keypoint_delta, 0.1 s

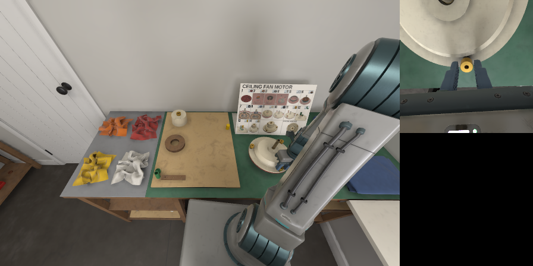R 384 632 317, 0 100 0, 100 0 5, 26. Base. Camera 717, 0 77 64, 100 0 0

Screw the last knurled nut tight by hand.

R500500500501500493499500507 B500500500
